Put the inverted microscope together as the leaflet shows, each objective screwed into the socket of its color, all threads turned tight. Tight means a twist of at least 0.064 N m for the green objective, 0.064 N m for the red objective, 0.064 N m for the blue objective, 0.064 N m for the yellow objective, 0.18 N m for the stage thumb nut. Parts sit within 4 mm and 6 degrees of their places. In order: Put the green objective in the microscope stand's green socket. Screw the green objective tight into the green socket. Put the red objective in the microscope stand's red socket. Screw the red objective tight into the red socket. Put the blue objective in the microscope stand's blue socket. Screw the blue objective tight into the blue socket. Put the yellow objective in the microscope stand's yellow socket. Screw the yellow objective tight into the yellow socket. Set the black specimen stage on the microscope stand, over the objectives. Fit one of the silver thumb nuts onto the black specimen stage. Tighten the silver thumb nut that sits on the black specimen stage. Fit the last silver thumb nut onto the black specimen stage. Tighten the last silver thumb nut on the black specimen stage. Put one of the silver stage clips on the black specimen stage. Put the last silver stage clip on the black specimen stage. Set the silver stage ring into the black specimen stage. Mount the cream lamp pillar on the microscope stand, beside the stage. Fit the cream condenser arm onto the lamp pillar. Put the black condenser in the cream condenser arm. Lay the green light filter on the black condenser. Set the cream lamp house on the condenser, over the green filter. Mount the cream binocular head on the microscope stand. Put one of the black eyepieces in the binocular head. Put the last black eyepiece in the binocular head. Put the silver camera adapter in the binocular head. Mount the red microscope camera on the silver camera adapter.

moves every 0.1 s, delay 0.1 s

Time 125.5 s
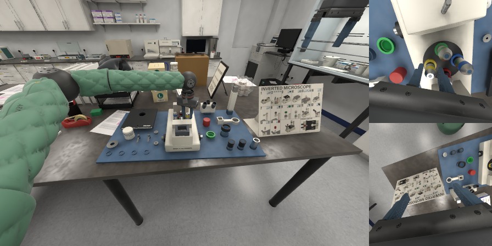C537 R627513384500600500400500498110e661474262 L504605403500600500404500529035e387538353 E499536

L499498499500445500500e507495502
L499499498500443500500
L499498499501444500500
L499498499501443500500e507496502
L499498499500448500500
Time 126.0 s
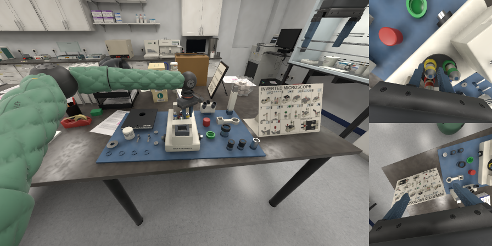C537 R627513384500600500400500498110e661474262 L504605403500600500427500432035e388534353 E499536

L499499499500466500500
hold
hold
L499498498500500499465
hold
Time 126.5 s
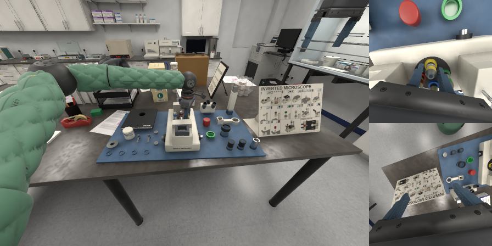C537 R627513384500600500400500498110e661474262 L504605403500600500469500405035e388532353 E499536

hold
hold
L499498499500504500500
L499498499500523500500e505505503
L499498499500544500500
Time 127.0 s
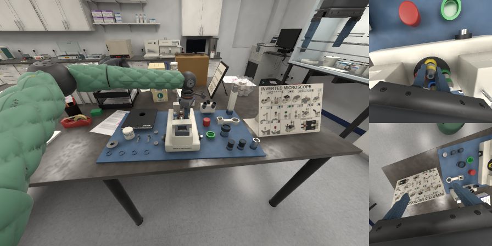C537 R627513384500600500400500498110e661474262 L504605403500600500463500407023e388533353 E499536

L499498499500555500500e506509504
L499498499500555500500
L499498499501556500500
L499498499500556500500e503512503
L499498498500556500500
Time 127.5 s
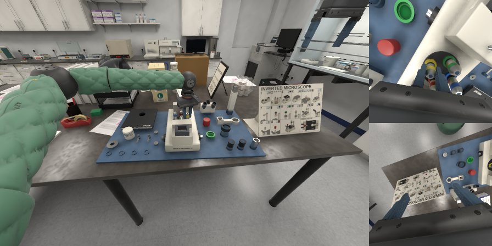C537 R627513384500600500400500498110e661474262 L504605403500600500402500481023e387537353 E499536

L499498498500556500500e504509503
L499498498500555500500
L498498498500556500500e504510503
L498498498500557500500e505508503
L498498499500556500500
